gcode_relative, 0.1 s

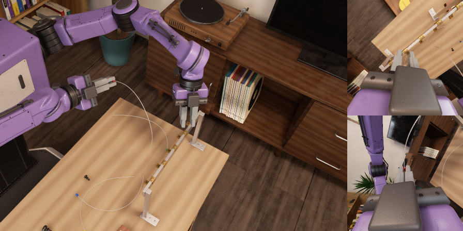R 384 189 270, 25 95 -17, 51 -28 -81, 6. L 640 241 219, 23 -25 -94, -74 -68 0, 20. Base. Camera 865 -376 1040, -26 58 -78, 84 53 12

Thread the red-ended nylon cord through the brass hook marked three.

T1 G91 G1 X0.1 Y5.3 Z0.6 A1.9 B-1.1 C-0.1 S0.4
